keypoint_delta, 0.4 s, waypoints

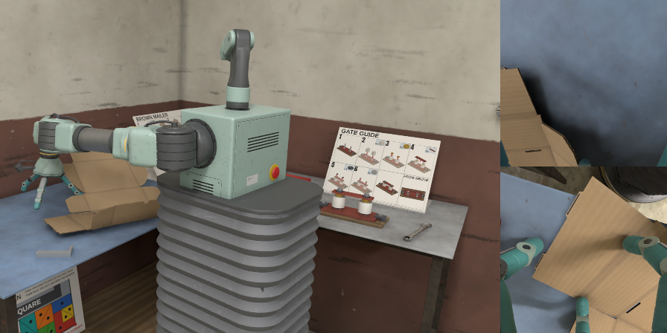R -220 575 1666, -2 100 -2, -68 -3 -73, 103, tips 0 -60 147, 53 27 145, -52 28 146. L -642 538 1462, -7 100 -4, -91 -4 41, 142, tips 0 109 127, 96 -56 128, -93 -52 133. Base. Camera 590, 1 25 97, 100 -6 0

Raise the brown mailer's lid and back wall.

R499516498508498507502504501t500499500i498505502m500503501 L546465475486493486485504484t500501499i499501500m495494488 B500500500
